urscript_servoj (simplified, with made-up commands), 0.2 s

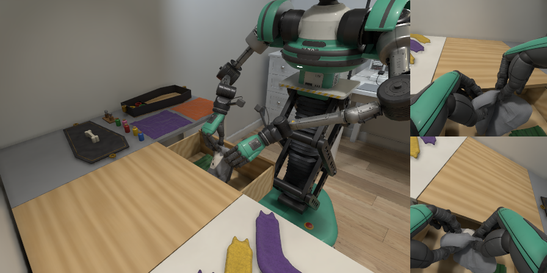R joints 26 36 -41 107 23 -75 58, 481 -135 830, -10 19 -98, 98 -17 -14, 0, tips 14 36 126, 20 50 125, 4 51 125, -12 47 121, -28 49 109. L joints 65 27 -107 96 -13 -40 148, 470 -86 814, 14 -70 -70, -99 -11 -9, 20, tips 15 -29 124, 21 -62 125, 4 -65 125, -12 -65 122, -28 -68 109. Torso joints 303. Base. Camera 1037 405 1330, -58 -64 -50, -72 69 -5
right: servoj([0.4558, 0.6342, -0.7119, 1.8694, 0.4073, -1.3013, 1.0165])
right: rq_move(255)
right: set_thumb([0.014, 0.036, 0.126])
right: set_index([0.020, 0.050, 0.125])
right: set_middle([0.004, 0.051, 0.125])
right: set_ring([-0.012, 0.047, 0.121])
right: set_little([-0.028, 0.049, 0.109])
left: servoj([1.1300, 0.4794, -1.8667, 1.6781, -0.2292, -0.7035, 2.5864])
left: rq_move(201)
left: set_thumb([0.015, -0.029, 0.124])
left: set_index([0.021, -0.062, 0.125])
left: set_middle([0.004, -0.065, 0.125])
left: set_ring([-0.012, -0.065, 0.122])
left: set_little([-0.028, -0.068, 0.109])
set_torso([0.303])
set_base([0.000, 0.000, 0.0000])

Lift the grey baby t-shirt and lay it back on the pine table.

right: set_thumb([0.018, 0.062, 0.115])
right: set_index([0.019, 0.036, 0.120])
right: set_middle([0.005, 0.045, 0.123])
left: servoj([1.1296, 0.4787, -1.8665, 1.6764, -0.2291, -0.7022, 2.5863])
left: rq_move(226)
left: set_thumb([0.015, -0.033, 0.124])
left: set_index([0.021, -0.057, 0.125])
left: set_middle([0.004, -0.060, 0.125])
left: set_ring([-0.012, -0.059, 0.122])
left: set_little([-0.028, -0.063, 0.109])
